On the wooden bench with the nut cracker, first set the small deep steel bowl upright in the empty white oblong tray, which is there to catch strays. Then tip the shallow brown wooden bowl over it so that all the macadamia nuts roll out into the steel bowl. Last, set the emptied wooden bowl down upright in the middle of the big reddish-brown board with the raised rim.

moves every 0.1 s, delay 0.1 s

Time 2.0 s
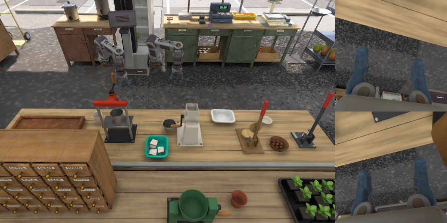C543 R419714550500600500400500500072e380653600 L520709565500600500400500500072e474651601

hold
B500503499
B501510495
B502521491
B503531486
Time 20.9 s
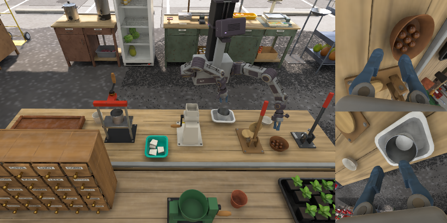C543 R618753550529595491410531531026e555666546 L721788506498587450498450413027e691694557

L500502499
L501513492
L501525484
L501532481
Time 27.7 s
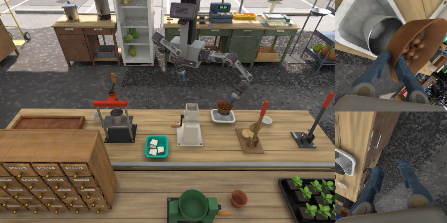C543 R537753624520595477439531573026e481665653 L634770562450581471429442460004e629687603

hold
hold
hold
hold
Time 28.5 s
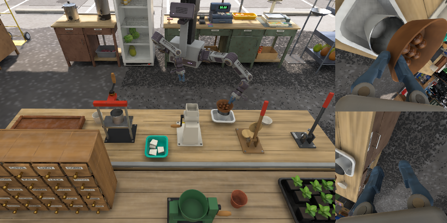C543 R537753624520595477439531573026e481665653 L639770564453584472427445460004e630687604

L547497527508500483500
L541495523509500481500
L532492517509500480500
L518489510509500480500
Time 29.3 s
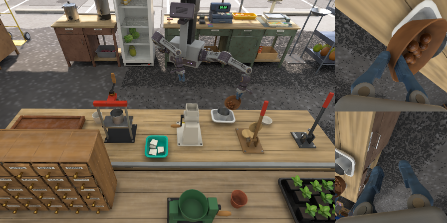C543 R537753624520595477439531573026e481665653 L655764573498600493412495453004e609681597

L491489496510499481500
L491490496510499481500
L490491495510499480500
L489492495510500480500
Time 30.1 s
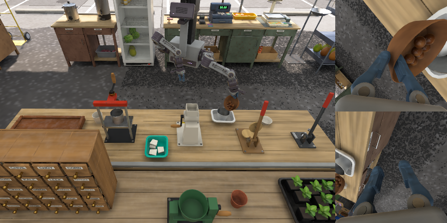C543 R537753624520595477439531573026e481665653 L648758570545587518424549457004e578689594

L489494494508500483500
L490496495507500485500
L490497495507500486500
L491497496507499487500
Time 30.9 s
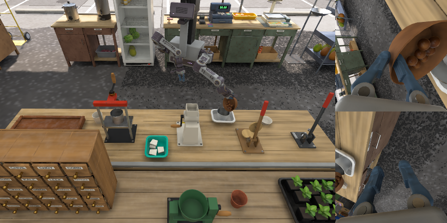C543 R537753624520595477439531573026e481665653 L641755567572562532447578467003e566701596

L491498495505499489500
L491499496505499489500
L492499496505499489500
L492499496506500489500
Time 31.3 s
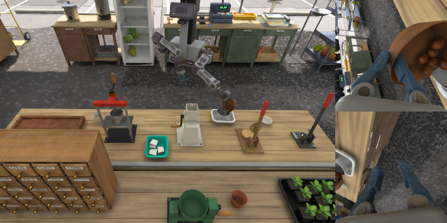C543 R537753624520595477439531573026e481665653 L638755565579549537459587472003e564705597

L492498496506500489500
L491497496505500489500
L491497496505499489500
L491498495505499489500
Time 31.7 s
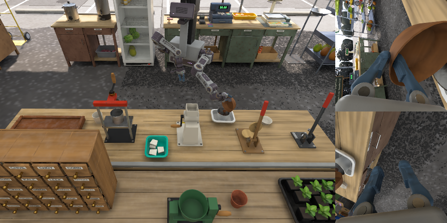C543 R537753624520595477439531573026e481665653 L634754564585535540471593479003e563710597

L491498495505500489500
L490498495505500489500
L489499495505500490500
L492499496503500493500
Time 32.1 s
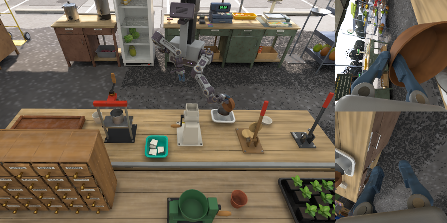C543 R537753624520595477439531573026e481665653 L631754562588521542484598485003e564715597

hold
hold
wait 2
L500500500501500499500
L503500501499500502500
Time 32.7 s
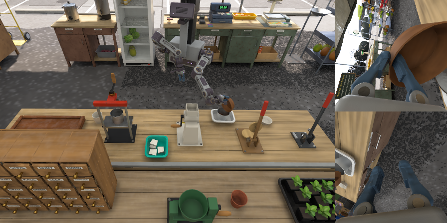C543 R537753624520595477439531573026e481665653 L630754561589518542487598486003e564716597

L507500503497500507500
L510499504494501513500
L512499505493501517500
L512500506492501518500
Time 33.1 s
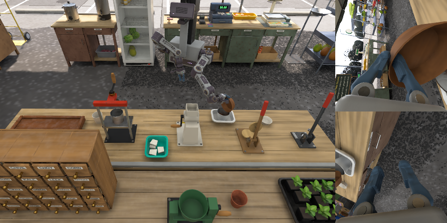C543 R537753624520595477439531573026e481665653 L633754563586532540474595481003e563711597

L511500506491500519500
L509500505491501519500e503478500
L507500504491501520500
L505500503491501520500
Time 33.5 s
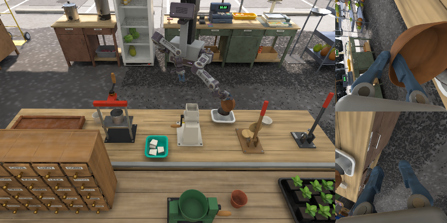C543 R537753624520595477439531573026e481665653 L637754565576556534452583471003e564703597

L504500503491501520500
L502501502491501519500
L501501502491501519500
L499501501491501519500
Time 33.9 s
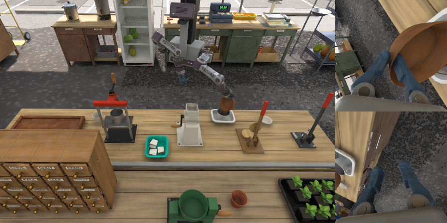C543 R537753624520595477439531573026e481665653 L638755566560576525433565463003e568694597

L498500501491501520500
L497501500491501520500
L495501500491501520500
L494501499491501520500
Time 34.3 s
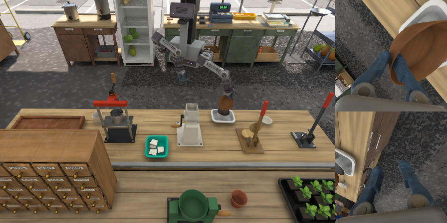C543 R537753624520595477439531573026e481665653 L637755566539591515419541458003e574685597

L492501499491502520500
L491501498491502520500
L489502498491501520500
L487502497491501520500
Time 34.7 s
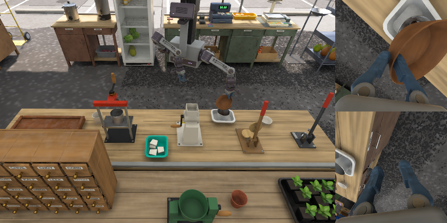C543 R537753624520595477439531573026e481665653 L633756565515599504411515457003e583678598

L486501496491501520500
L485501496491502520500e527492502
L484502496492502520500
L482502496492502520500
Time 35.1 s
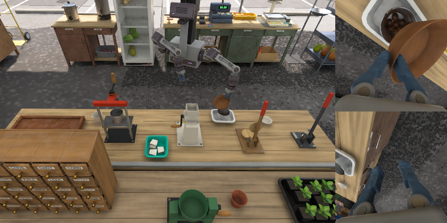C543 R537753624520595477439531573026e481665653 L628757564490599493410488458004e593674599

L480502495492502520500
L480502495492502520500
L479502494492501520500
L480502494493501518500e530500505
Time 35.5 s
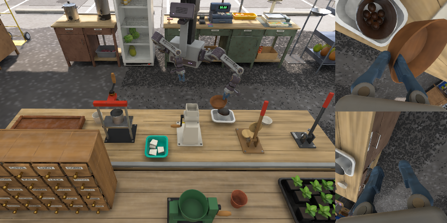C543 R537753624520595477439531573026e481665653 L620758562466593484415462462004e603674600

L481501494494501516500e528500506
L486501496495501512500
L493500498
hold
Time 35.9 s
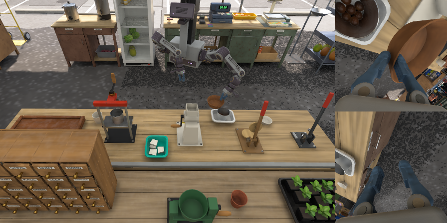C543 R537753624520595477439531573026e481666653 L615758561452585478422447466004e610674601

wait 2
L500499500500500501500
hold
B502497500
B504492499
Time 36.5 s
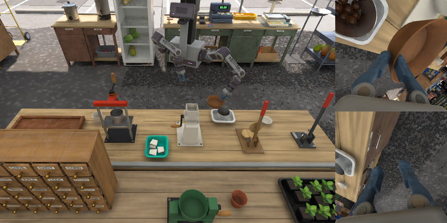C543 R537753624520595477439531573026e481665653 L615758560451585478422447466004e610674601

B506486498
B508480498
B510474497
B513468496
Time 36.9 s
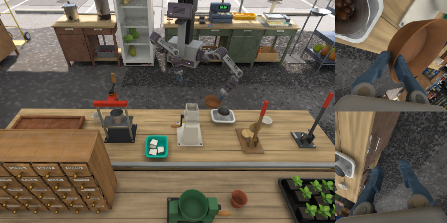C543 R529753624520595477440531574026e472665654 L607758560451585479422447467004e601674601

L499500500 B515463496
B517459496
B519454495
B521450494
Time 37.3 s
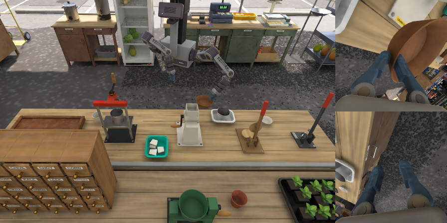C543 R510753625520595476441531574026e452665656 L587758560451585479422447468004e580674601

B522446494
B523443493
B524440493
B525438493
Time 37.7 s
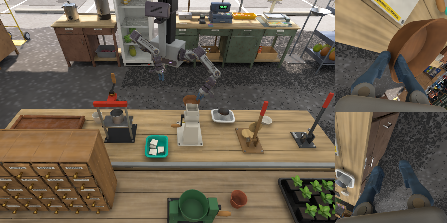C543 R482753627519595476442531576026e424665659 L558758561451585480421447469004e551674602

B526436493
B527435492
B527434492
B527433492
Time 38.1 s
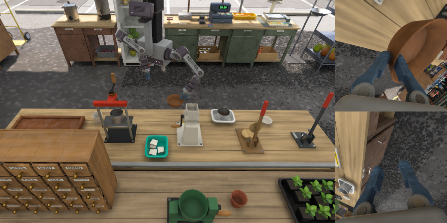C543 R450753630519595476444531577026e392665664 L524758562450585481420447471004e518674603

B527433493
B526435493
B526436493
B525438493
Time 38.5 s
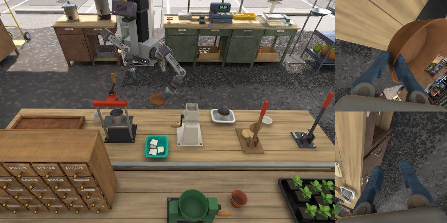C543 R417753634518595475446531578026e360665669 L489758565450585482420447473004e485674606

B524440493
B523443493
B522446494
B521450494
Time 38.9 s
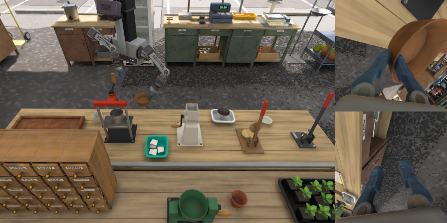C543 R388753638518595475447531579026e332666674 L459758567449585484419447475004e456674609

B519454494
B517459495
B515463496
B513468497
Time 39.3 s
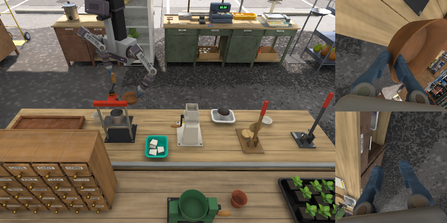C543 R366753642517595474449531580026e312666678 L435758570449585484419447476004e434674611

B510474497
B508480498
B506486498
B504491499
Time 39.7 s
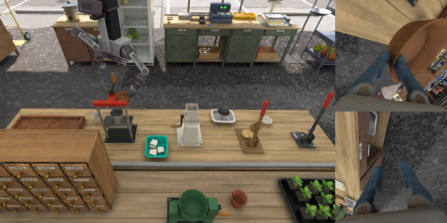C543 R354753644517595474449531581026e302666681 L423758571449585485419447477004e423674612

B502496499
B506496496
B515491490
B526484483
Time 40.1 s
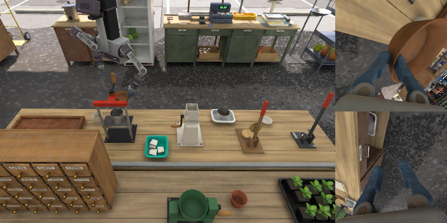C543 R351754644517595474450531581026e298665680 L419758570449585485418447477004e418674610

B535477477
B542472472
B547468468
B551466465
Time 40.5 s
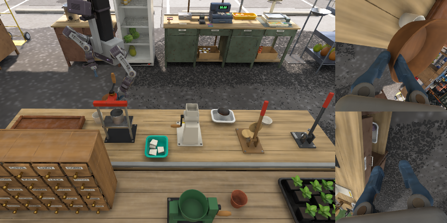C543 R328753638515595473456531585026e276665678 L391758559448585489417447484004e391674598

B553465464
B553465464
B551466465
B547469467
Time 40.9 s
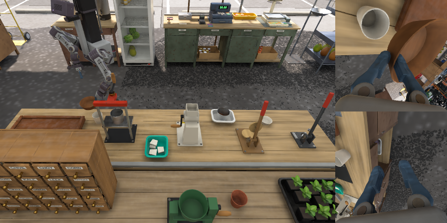C543 R295753632512595471466531589026e248666678 L348758547447585495416447493004e353674586

B541473472
B534477477
B526483483
B516490489
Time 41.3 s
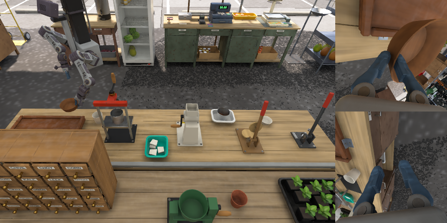C543 R269753630509595471473531591026e229666680 L316758541447585499415447500004e327674580

B506496495
hold
hold
hold
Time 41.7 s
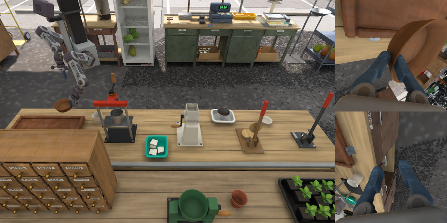C543 R266753631509595471475531592026e227666680 L311758541447585500415447501004e324674580

hold
hold
hold
L486507492500496500500
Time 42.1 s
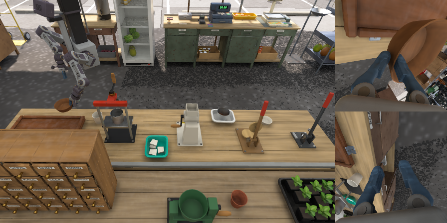C543 R266753630509595470475531592026e227665680 L311758541447585500415447501004e324674580

L471515485500492500500
L457522478499489500500
L452525474499487500500
L449527473499486500500
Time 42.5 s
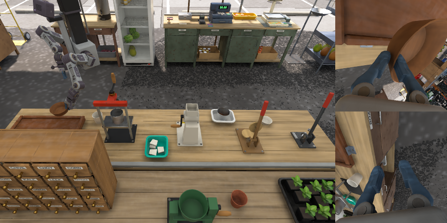C543 R266753630509595470475531592026e227665680 L298766534448585494415448491004e319679578

L448527473499486500500
L448528473498486500500
L449529473498486500500
L453531475498487500500
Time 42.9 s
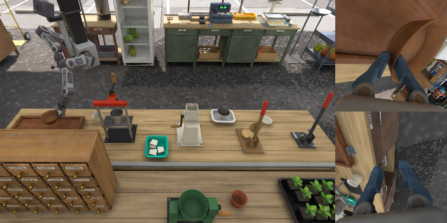C543 R266753630509595470475531592026e227665680 L280777524451586485417449476004e311690576

L459532478499489500500
L473533486499493501500
L488534493499496501500
L497529498
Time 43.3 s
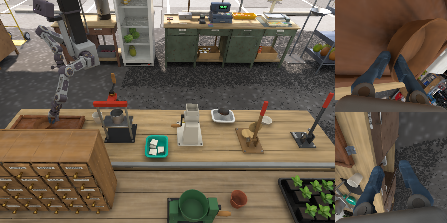C543 R266753630509595470475531592026e227665680 L269789518453586479420449468004e307704574

L500522500
L500512500
hold
hold
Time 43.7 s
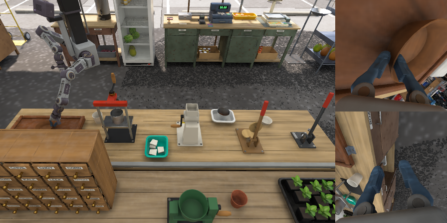C543 R266753630509595470475531592026e227665680 L269795518453586478420448468004e307709574

hold
L500501499500500500518
hold
hold
hold
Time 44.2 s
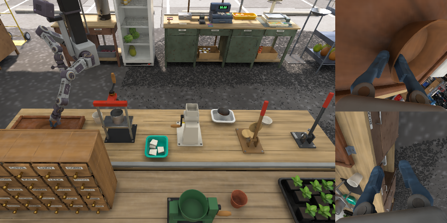C543 R266753630509595470475531592026e227666680 L269795518453586478420448468015e308710574

hold
hold
L504493502
L510481505
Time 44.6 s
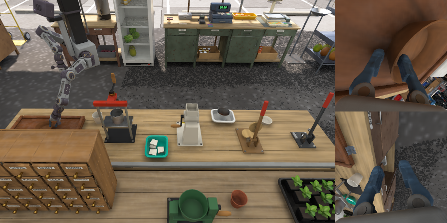C543 R266753630509595470475531592026e227666680 L269794518453586478420448468024e308709574

L515467507e498461504
L518456508e499453507
L515449507500500499526
L511448505
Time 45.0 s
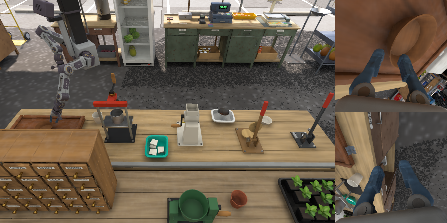C543 R266753630509595470475531592026e227665680 L275780520453585478421448469024e307693576

L506451503
L504457502
L502468501501501500500
L502482501
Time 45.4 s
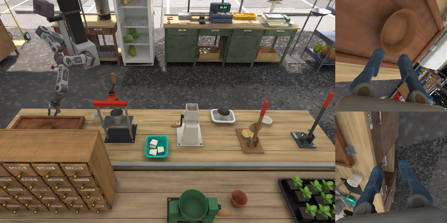C543 R266753630509595470475531592026e227666680 L277764521453586478420448469024e309680580

hold
hold
L500500500
hold
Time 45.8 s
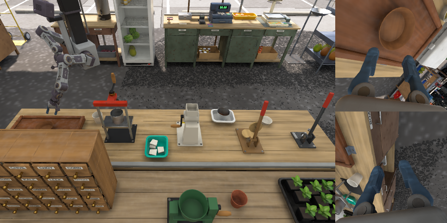C543 R266753630509595470475531592026e227665680 L277762521453586479420449469049e309679580

hold
hold
hold
hold
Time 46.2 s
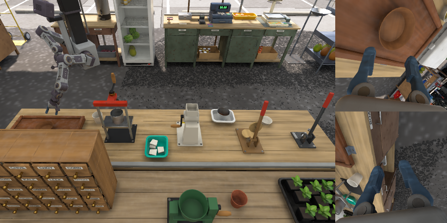C543 R266753630509595470475531592026e227665680 L277762521453586479420449469050e309679580

hold
hold
hold
hold
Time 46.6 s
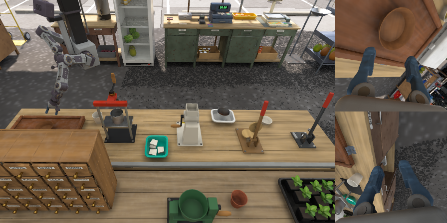C543 R266753630509595470475531592026e227665680 L277762521453586479420449469050e309679580

hold
hold
hold
hold
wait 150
done
